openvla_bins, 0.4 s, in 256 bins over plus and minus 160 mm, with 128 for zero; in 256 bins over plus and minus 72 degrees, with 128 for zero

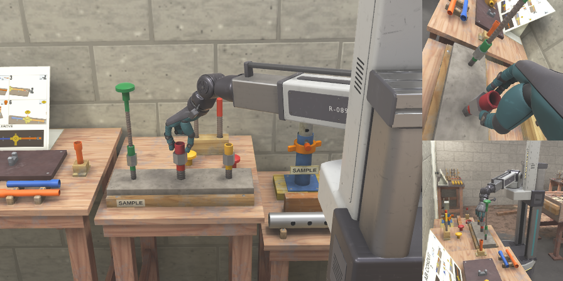R -93 19 1473, 4 90 43, -88 -17 44, 35, tips 15 22 122, 24 72 123, 6 72 123, -8 32 78, -18 32 70. Base. Camera 1566, -2 -90 -43

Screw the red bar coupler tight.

128 128 129 126 58 96 63 128 133 128 128 123 128 128 125 128 128 128 128 128 128 128 128 128 128
